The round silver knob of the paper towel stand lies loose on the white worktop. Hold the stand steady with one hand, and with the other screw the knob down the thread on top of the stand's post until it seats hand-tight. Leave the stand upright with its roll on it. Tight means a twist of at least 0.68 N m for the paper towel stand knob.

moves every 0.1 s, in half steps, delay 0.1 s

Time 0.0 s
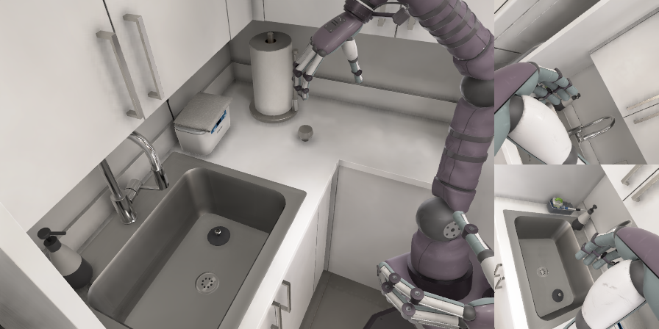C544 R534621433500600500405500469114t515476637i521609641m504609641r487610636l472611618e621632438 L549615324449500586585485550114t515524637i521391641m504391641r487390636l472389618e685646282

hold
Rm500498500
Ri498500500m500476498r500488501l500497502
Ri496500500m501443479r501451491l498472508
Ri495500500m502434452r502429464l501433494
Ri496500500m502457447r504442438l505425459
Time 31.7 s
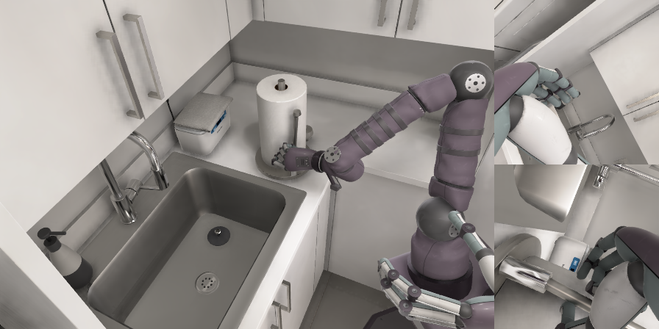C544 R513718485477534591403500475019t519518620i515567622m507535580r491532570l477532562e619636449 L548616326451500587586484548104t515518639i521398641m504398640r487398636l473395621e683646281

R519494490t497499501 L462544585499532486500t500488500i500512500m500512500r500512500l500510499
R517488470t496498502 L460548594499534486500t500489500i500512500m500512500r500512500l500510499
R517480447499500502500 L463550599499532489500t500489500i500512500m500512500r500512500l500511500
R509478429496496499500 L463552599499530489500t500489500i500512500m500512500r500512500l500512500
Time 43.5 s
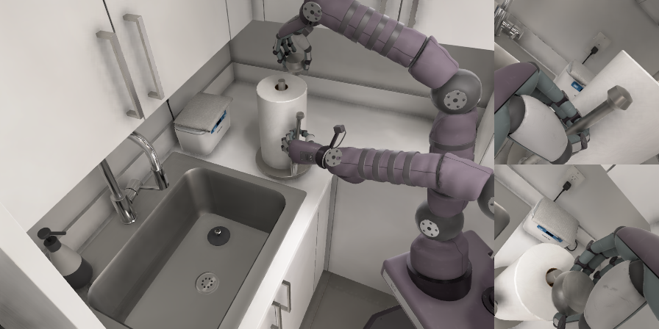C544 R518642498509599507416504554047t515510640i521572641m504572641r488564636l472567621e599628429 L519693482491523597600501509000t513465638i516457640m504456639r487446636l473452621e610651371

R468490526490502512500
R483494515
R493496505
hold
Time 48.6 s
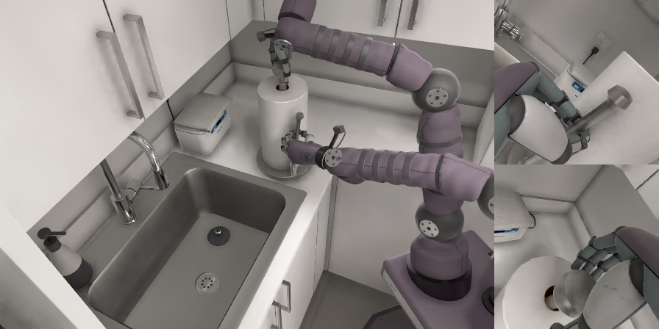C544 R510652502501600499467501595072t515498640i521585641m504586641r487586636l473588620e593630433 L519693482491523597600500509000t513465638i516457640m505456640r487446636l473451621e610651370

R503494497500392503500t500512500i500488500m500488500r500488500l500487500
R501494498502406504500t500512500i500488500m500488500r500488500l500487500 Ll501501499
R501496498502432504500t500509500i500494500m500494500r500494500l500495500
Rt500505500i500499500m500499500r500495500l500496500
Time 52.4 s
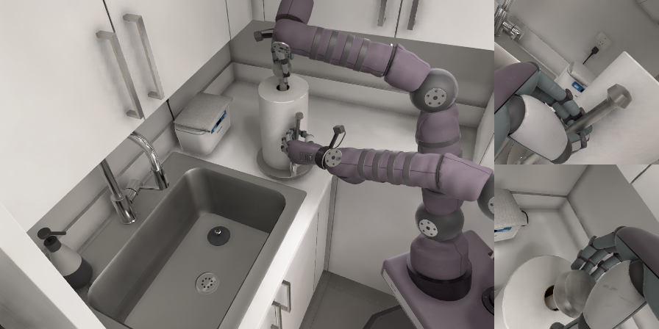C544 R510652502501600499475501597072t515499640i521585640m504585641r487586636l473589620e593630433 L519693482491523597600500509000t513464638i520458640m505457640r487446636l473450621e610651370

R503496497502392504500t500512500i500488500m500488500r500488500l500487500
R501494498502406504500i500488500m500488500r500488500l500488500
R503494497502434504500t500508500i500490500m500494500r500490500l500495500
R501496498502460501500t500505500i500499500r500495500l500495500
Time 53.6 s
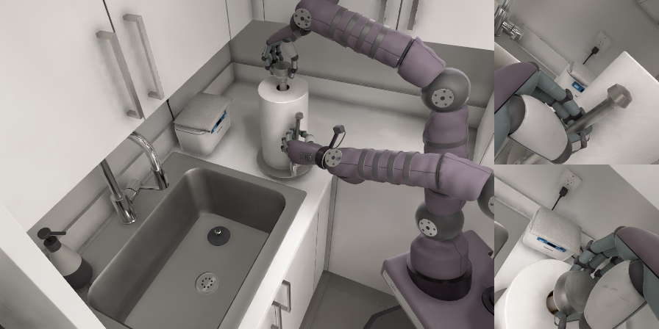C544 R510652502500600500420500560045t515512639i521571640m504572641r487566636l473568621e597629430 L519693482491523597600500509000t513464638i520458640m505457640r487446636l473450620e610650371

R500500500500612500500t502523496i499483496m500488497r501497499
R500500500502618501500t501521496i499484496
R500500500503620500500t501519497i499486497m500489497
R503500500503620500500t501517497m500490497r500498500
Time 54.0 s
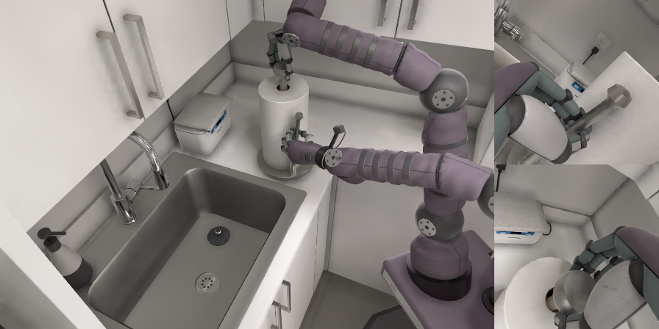C544 R510652502500600499464501593045t515512639i522571641m504572641r487565636l473566620e595629430 L519693482491523597600500509000t513464638i520458640m505457640r487446636l473450620e610650371

R503500500501610498500t502516498i498488498m500491498r500499500
R504500498500596500500t501512499i499491498m500494498
R503500497500566500500t500504500i500497500m500498500
Rt500499500i501501500m500501500r500501500l500501500
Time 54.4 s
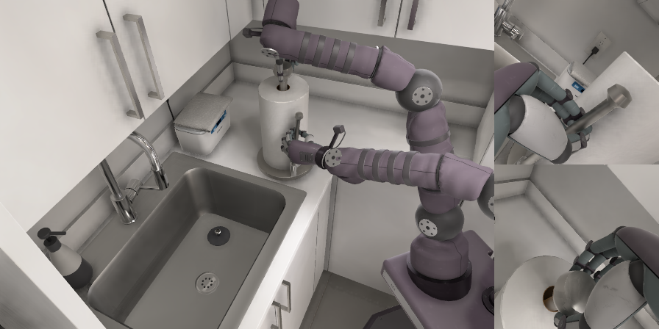C544 R510652503500600500522500597046t515511639i521571641m503572641r487564636l473565620e584634440 L519693482491523597600500509000t513464638i520458640m505457640r487446636l473450620e610650371

Rt500497500i500503500m500503500r500504500l500504500
Rt500496500i500505500m500505500r500505500l500506500
Rt500487500i499515499m501515499r500518500l500516501
Rt500490500i499513499m501511499r500517500
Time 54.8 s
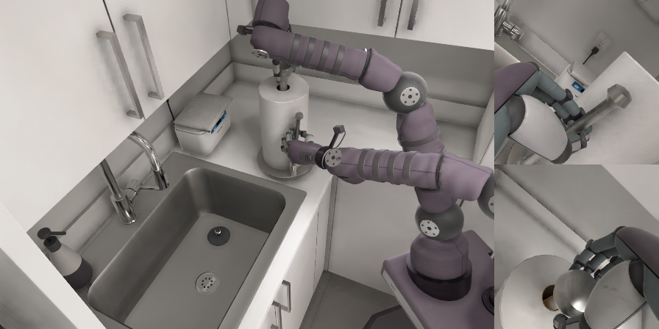C544 R510652503500600500538500593052t514507640i522574641m503575642r487568636l473569621e580637443 L519693482491523597600500509000t513464638i520458640m505457640r487446636l473450620e610650371

Rt501494500i499507499r500513500l500514500
Rl500508499
hold
hold
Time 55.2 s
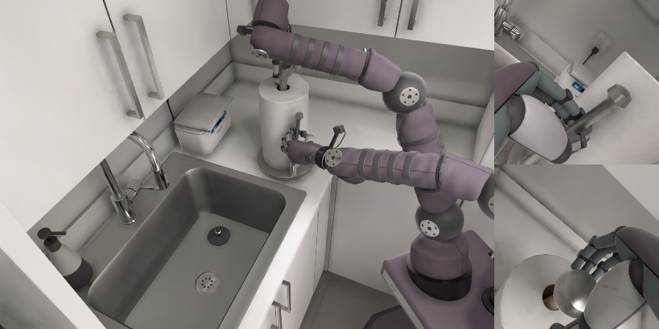C544 R510653503500600500538500593073t515498640i521586640m504586641r487585636l473587621e580637443 L519693482491523597600500509000t513464638i520458640m505457640r487446636l473450620e610650371

hold
R504496498500478500500
R504494498500452500500
R505492497500422500500
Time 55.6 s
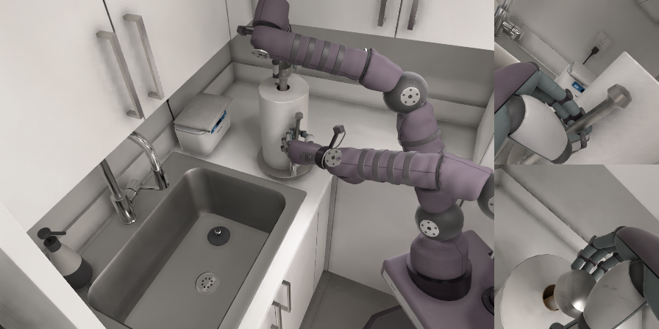C544 R510653503500600500533500594073t515498640i521586640m504586641r487586636l473589621e580637443 L519693482491523597600500509000t513464638i520458640m505457640r487446636l473450620e610650371

R504494495500402500500
R504496495500390500500
R504496495502384501500
R504496495502382501500
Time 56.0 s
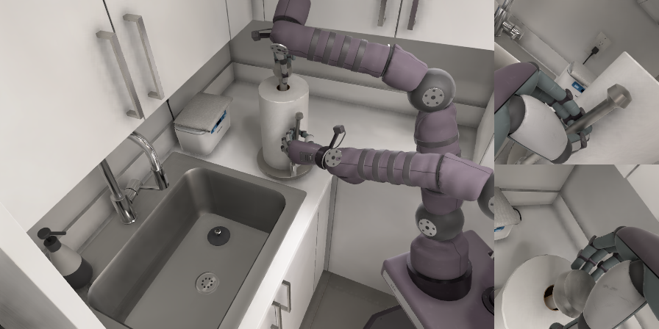C544 R510652502501600499483501598073t515498640i521586640m504586641r487586636l473589621e591631434 L519693482491523597600500509000t513464638i520458640m505457640r487446636l473450620e610650371

R503496497502384504500t500506500i500494500m500494500r500494500l500494500
R503496497502392504500t500512500i500488500m500488500r500488500l500488500
R501494498502406504500t500512500i500488500m500488500r500488500l500488500
R501494498503434503500t500509500i500490500m500489500r500494499l500495500 Ll499501500
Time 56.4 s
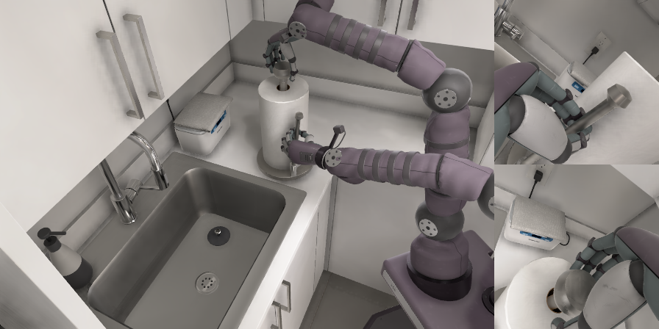C544 R510652502501600499429501571056t515506640i521577640m504577641r487577636l473580621e597628430 L519693482491523597600500509000t513464638i520458640m505457640r487446636l473450620e610650371

R501496498502460501500t500505500i500496500m500495500r500495499l500495500
R503498497500484500500t500498500i500498500m500499499r500496500l500495500
Rt500510499i499493498m500497498 Ll501502499
Rt500522496i499487496m500493497
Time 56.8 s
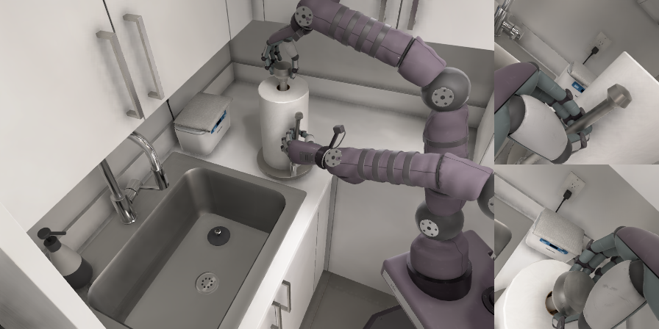C544 R510652502500600500415500553050t516509640i521573641m504574641r487570636l473572621e597629431 L519693482491523597600500509000t513464638i520458640m505457640r487446636l472449621e610650371

R503496497500502500500t501526495i499485496m500492497
R503498497500522500500t501527495i499482496m500487497r500497500l500498500e496498489 Ll500501500
R501498498500548500500t501527494i499481495r500494500l500495500
R501500498500578500500
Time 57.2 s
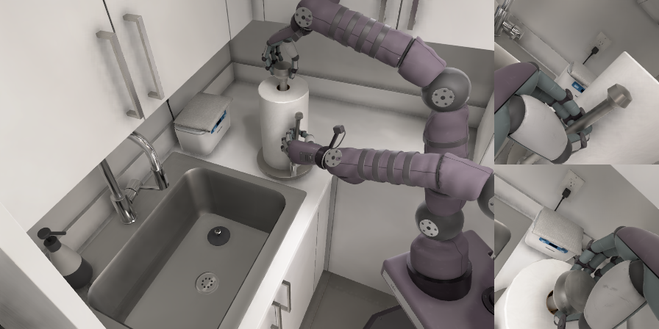C544 R510652502500600500418500557045t515512639i521572640m503573641r487568636l473570621e597629431 L519693482491523597600500509000t513464638i520458640m505457640r487446636l473450620e610650371

R500500500500600500500t501526495i499482496
R500500500502612501500t501524496m501488497r501496499
R502500501503618500500t501522496i499483496
R503500500503620500500t501520497i499485497m501490498
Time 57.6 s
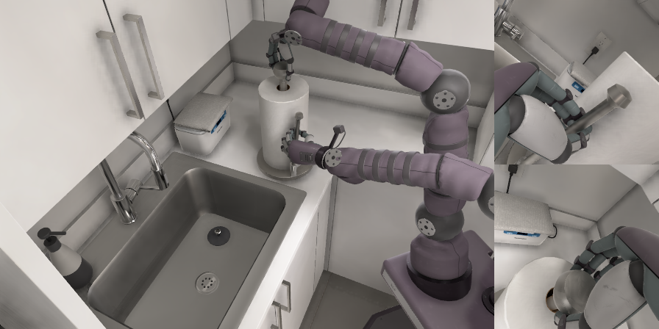C544 R510652502500600499456501590045t515512639i521571641m504572641r487564636l473567621e596628429 L519693482491523597600500509000t513464638i520458640m505457640r487446636l473450620e610650371

R503498500501618498500t500517498i499487497r500498499
R503498500500610500500t500515498i499488497m501491498
R503500500500596500500t500511499i499491498m500494498r500499499
R504500498500566500500t500504500i500497500m500498500r500499500
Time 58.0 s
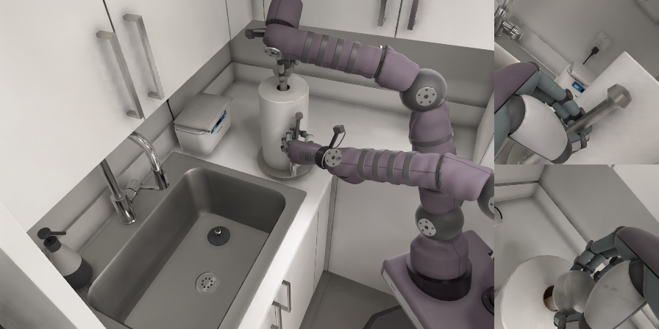C544 R510652503500600500516500599046t515511640i521571641m504572641r487564636l473567621e588632437 L519693482491523597600500509000t513464638i520458640m505457640r487446636l473450620e610650371

R503500497501538498500t501500500i500502500m500501500r500501500l500501500
Rt501498500i500504500m500504500r500503500l500504500
R503498497t501496500i500505500m500505500r500506500l500506500
Rt500487500i500514500m500514499r501517500l500516501
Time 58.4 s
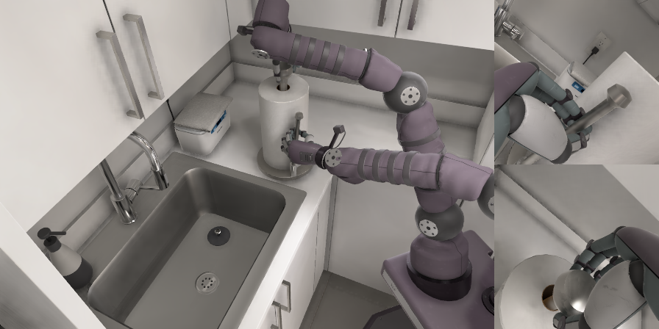C544 R510653503500600501538499593051t515509640i521574641m504575641r487566636l473569621e580637443 L519693482491523597600500509000t513464638i520458640m505457640r487446636l472450621e610650370

Rt500489500i500511500m500511499l500514500
Rt499494500m500507499r500513500l500514499
Rm500501500r499507500l500507499
hold
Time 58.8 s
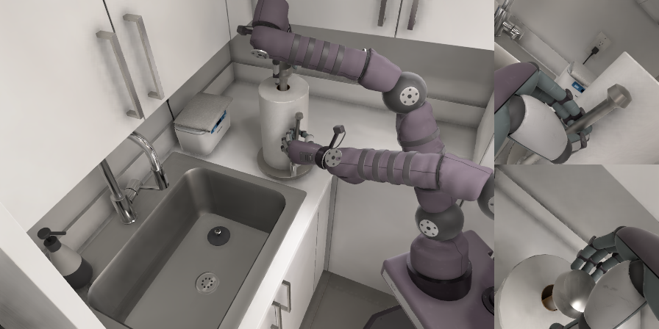C544 R510653503500600500538499592073t515498640i521586641m504586641r488584636l473587621e580637443 L519693482491523597600500509000t513464638i520458640m505457640r487446636l472450621e610650371

Ri500499500m500499500
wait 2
R503496497500476500500
R503496497500452500500
R503494497500422500500
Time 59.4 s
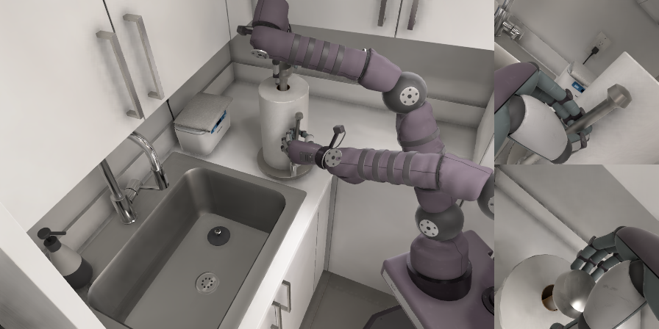C544 R510653503500600500536500593072t515498640i521585641m504585641r487586636l473589621e580637443 L519693482491523597600500509000t513464638i520458640m505457640r487446636l472450621e610650371

R502494494500402500500
R502496494500388500500
R502496494500384503500
R503496497500382503500
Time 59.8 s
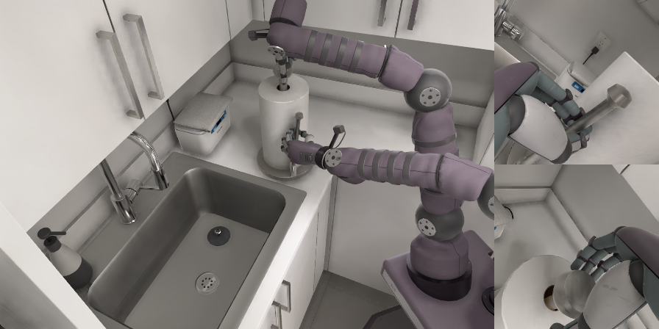C544 R510652502501600499491501600072t515498640i521585641m504585641r487587636l473589621e591631434 L519693482491523597600500509000t513464638i520458640m505457640r487446636l472450621e610650371

R503494497500384503500t500505500i500495500m500495500r500495500l500495500
R503494497503392503500
R503494497502406504500i500495500m500495500r500495500l500495500
R503496497502434504500t500503500i500494500m500495500r500495500l500495500 Ll501501500
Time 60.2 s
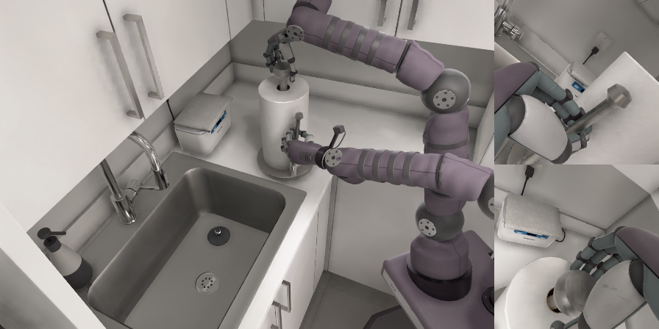C544 R510652502501600499434501575065t515502640i521581641m504582641r487583636l473585620e596628429 L519693482491523597600500509000t513464638i520458640m505457640r487446636l472450621e610651371

R501498498502460501500t500503500i500494500m500495500r500495500l500495500
R501498498500484500500i500494500m500495500r500494500l500495500
Rt500503500i500494500m500495500r500494500l500495500
Rt500503500i500494500m500495500r500494500l500495500
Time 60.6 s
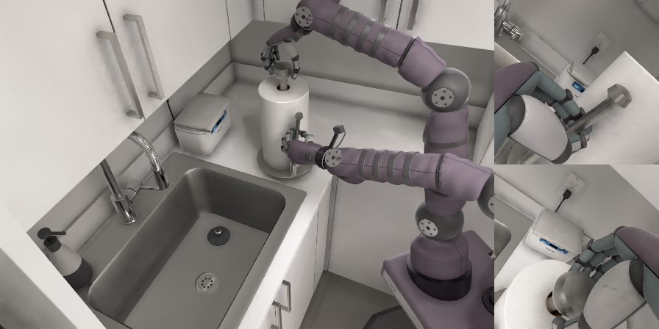C544 R510652502500600500415500553055t515505640i521574641m504576641r487577636l473579620e597629431 L519693482491523597600500509000t513464638i520458640m505457640r487446636l473449621e610650371

R503498497500500500500t500504500i500499500m500495500r500494500l500495500
Rt500504500m500500499r500494500l500495500
R504498498500504500500t500506499i499494498m500498499r500495500l500494500
R503500497500520500500t501517498i499487497m500494498l500496500
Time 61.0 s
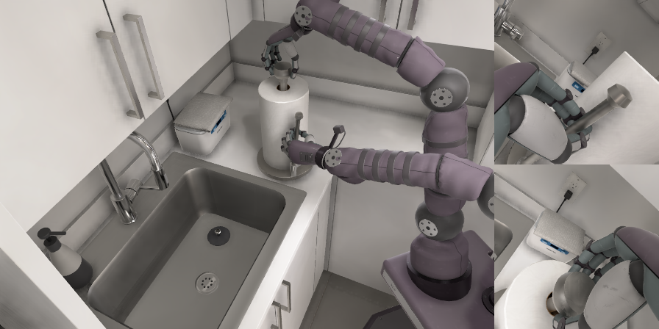C544 R510652502500600500415500553050t515508640i521573641m504573641r487569636l473572620e597629431 L519693482491523597600500509000t513464638i520458640m505457640r487446636l473449621e610650371

R501500498500538500500t502527496i499482495m500490498e497496485 Ll500502499
R501500498500558500500t502529495i499481495m500490497
R503498500500572500500t503530494i499480494m501488497r500497499l500498500
R503498500502576501500i498479494l500497500 Ll500501500
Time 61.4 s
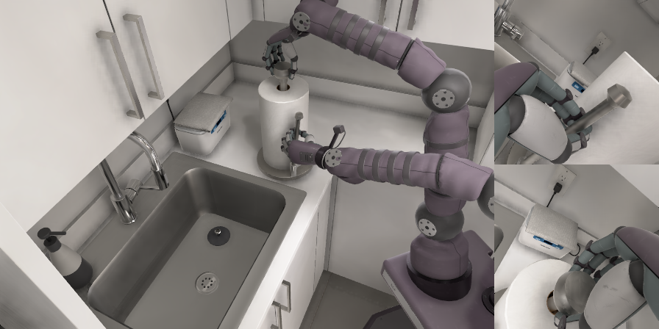C544 R510652502500600500424500565045t515511640i522571641m504572641r487566636l473568621e597628429 L519693482491523597600500509000t513464638i520458640m505457640r487446636l473449621e610650371

R503498500503572500500r501495498
R501498498503564500500t502529494
R503498500500558500500
R503498500500550500500
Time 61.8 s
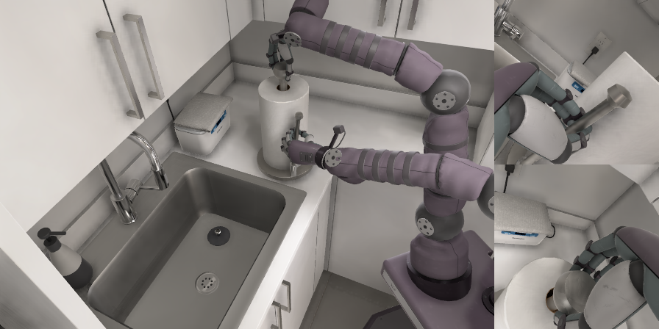C544 R510653502500600500455500589045t516512639i522571641m504572641r487564636l473566621e595628428 L519693482491523597600500509000t513464638i520458640m505457640r487446636l473449621e610650371

R503496500500544500500
R503496497500530500500
hold
hold
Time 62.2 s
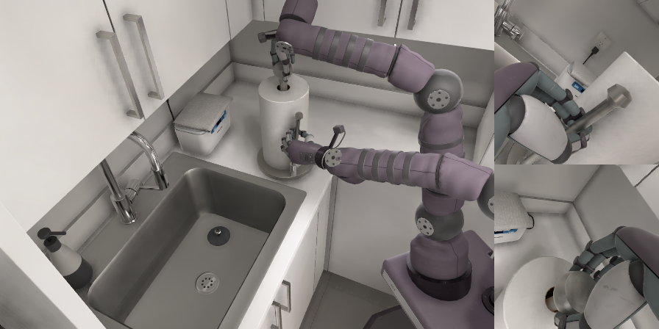C544 R510653502500600500478500598045t514511639i522570641m504572641r488564636l473566621e593629431 L519693482491523597600500509000t513464638i520458640m505457640r487446636l473449621e610650371

Ll500502499
hold
hold
R504496498500518500500 Lt505474489l500501500
R503496500500532500500
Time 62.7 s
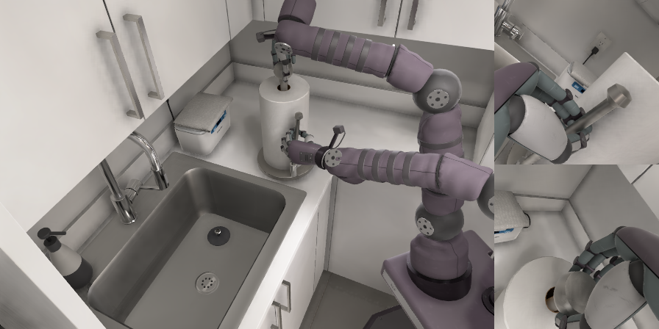C544 R510653502500600500480500598045t513511639i522570641m504572641r487565636l473566621e593629431 L518693482491523597600500509000t513464638i520458640m505457640r487446636l473449620e610650371

R503498500500546500500
R503498500500548500500t507530494i498481494m500488496r500497499
R504496498500538500500
Rt510530494
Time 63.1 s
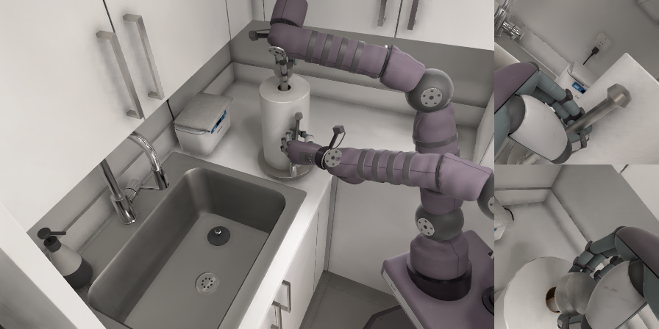C544 R510653502500600500501500600045t510511639i522569641m505572641r487566636l473566621e590631435 L518693482491523597600500509000t513464638i520458640m505457640r487445636l473449621e610650370

hold
Rt512531494i498482495
hold
R503496497500504500500t513531494
hold
Ll500502499
R503496497500506500500t513531493m499488496
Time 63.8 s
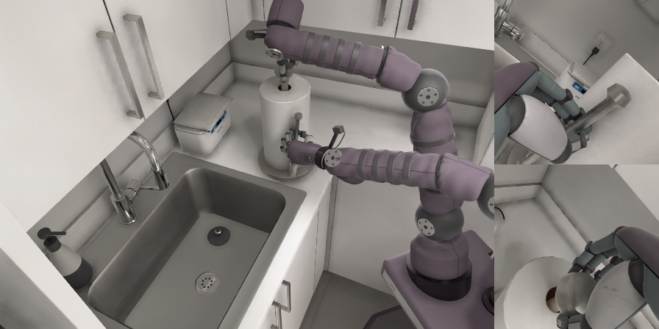C544 R510653503500600501507499600044t511511639i522569641m505572641r487566636l473566621e588632436 L518693482491523597600501509000t513464638i520458640m505457640r487445636l473449621e610650370

R504496498500516500500
R504496498498526499500 Ll500501500
R503494497498534499500t504528494r501495499
R503494497498536499500t497525495m501488497
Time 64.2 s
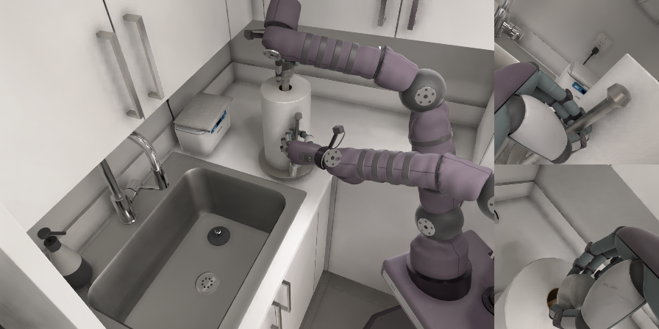C544 R510653503500600501515499599038t524516639i521566640m503571640r487566636l473566621e587632437 L518693482491523597600501509000t513463638i520458640m505457640r487445636l472449620e610650370

R503494497499528502500
Rt496525494i499483495m501484496r501492497l500496500
Rt496525494
Rt496526494i499484495m501484495
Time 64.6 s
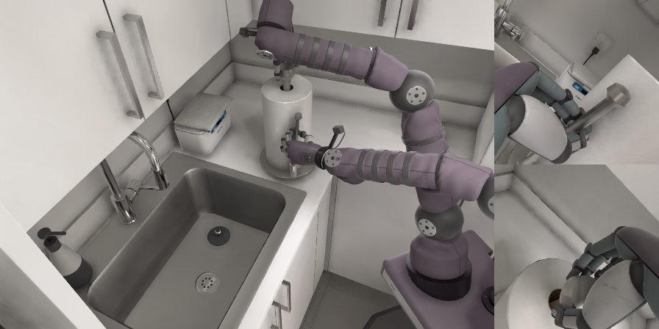C544 R510653503500600501528499596031t522519639i521561640m503569641r486567637l473563621e583635441 L518693481491523597600500509000t512464638i520458640m505457640r487446636l472449621e610650370

Rt494523494i499489496r502491497 Ll501502499
hold
R504498498500500500500t493523495
Lr501503499l500501500
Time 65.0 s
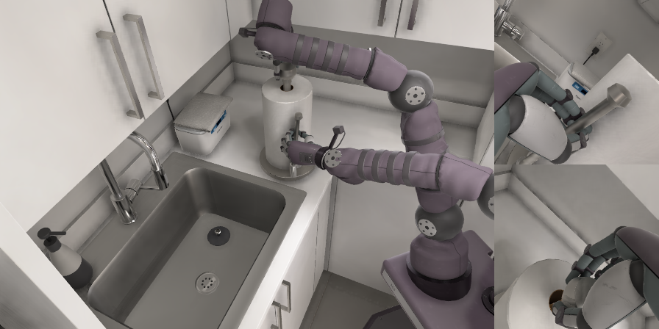C544 R510653503500600501529499596029t522520639i521560640m504568641r486567636l473562621e583635442 L518693481491523597600500509000t512464638i520458640m505457640r487446636l473448620e610650370

Rt492523494m501485495r502490497
hold
Rt493520495i500492497m500488495r502492497
Rt496509498i500497499m500495498r501496499
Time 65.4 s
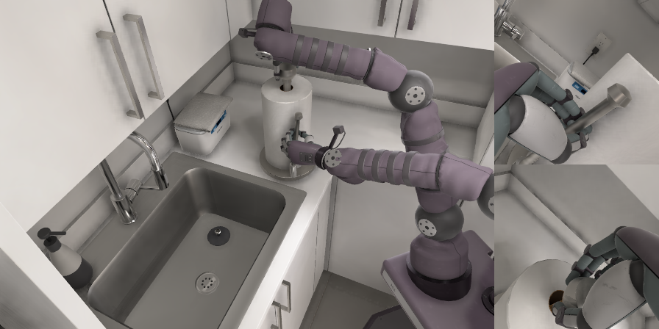C544 R510653503500600501529499596029t522519639i521559639m504567641r486567636l473562621e583635442 L518693482491523597600500509000t512463638i520458640m505457640r488445636l473448620e610650370

R504496495t500499500i500501500m500501500r500501500l500501500
Rt500497500i499504500m500503500r500503500l500503500
Rt500496500i500505500m500505500r500505500l500504500
Rt496486500i500517500m500511499r501507500l500515501
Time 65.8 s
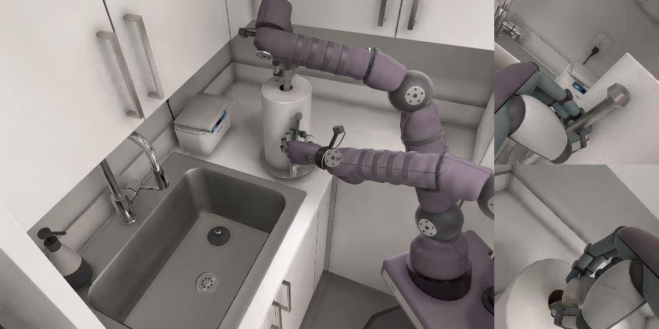C544 R510653503500600501529499596035t523517639i521562640m504571641r486570637l473564621e583636442 L518693482491523597600500509000t512463638i520458640m505457640r488445636l473448621e610650370

Rt495478500i499527500m500521498r501516500l500525500
Rt495483500i499528499m500520498r501515500
Rt496491500i500512500m500508500r500512499l500513499
Ri501500501m500498501r500504499
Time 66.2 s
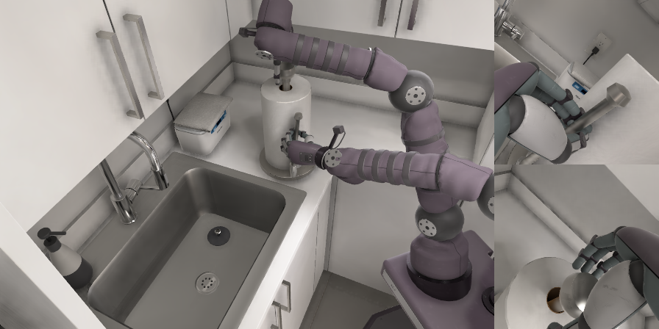C544 R510653503500600501529499596081t517496639i520592640m504593639r487587637l473588621e583635442 L518693482491523597600500509000t512463638i520458640m505457640r488445636l473448621e610650370

hold
R509496495i500497500l500501500
R516492490m500499500
R521490486499500502500
